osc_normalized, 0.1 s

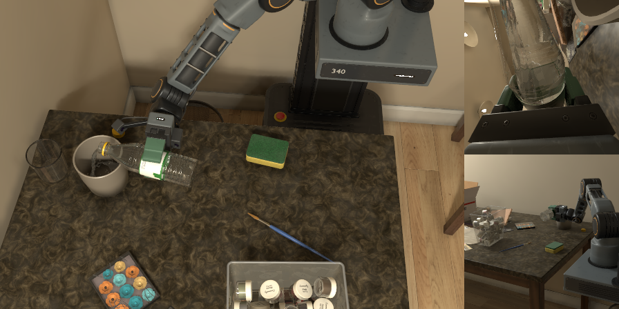R 559 -463 145, 100 -4 -1, -2 -8 -100, 61. Camera 1103 -248 1081, -53 -5 -85, -9 100 0

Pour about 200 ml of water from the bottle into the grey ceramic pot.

[-0.002, 0.002, 0.003, 0.000, 0.000, 0.000, -0.19]
